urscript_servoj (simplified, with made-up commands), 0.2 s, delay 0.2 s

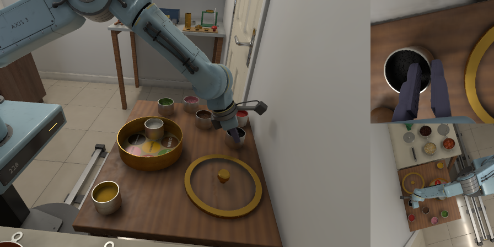R joints -22 59 -25 74 31 30 154, 772 97 46, 46 1 -89, 2 -100 1, 14. Torso joints 520. Base. Camera 650 -412 450, -4 81 -59, 100 8 4
servoj([-0.3828, 1.0383, -0.4384, 1.2939, 0.5339, 0.5151, 2.6803])
rq_move(205)
set_torso([0.520])
set_base([0.000, 0.000, 0.0000])

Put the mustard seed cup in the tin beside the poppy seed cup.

servoj([-0.3834, 1.0388, -0.4393, 1.2928, 0.5339, 0.5157, 2.6807])
rq_move(251)
